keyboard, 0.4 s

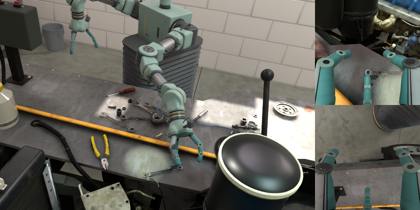R -349 676 1376, 0 100 0, 65 0 -76, 142, tips 0 -82 147, 71 41 147, -71 41 147. L 165 765 697, 20 59 -78, -67 -50 -55, 84, tips 0 50 147, 43 -25 147, -43 -25 147. Camera 796, 5 60 80, 100 -9 0

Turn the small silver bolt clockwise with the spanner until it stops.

R> w1 L> d2 r1 s5 k3
